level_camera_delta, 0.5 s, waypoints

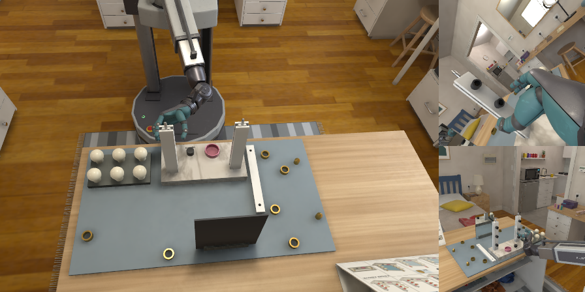R -123 814 588, 7 2 -100, -100 -6 -7, 70, tips 15 5 123, 22 91 122, 4 89 124, -12 74 117, -27 80 107. Base. Camera 973, 4 83 56, 100 -5 0

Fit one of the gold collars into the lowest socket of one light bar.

R500500500500500500523t500485499i501511497m502516499r503460466l509453466 B500500500
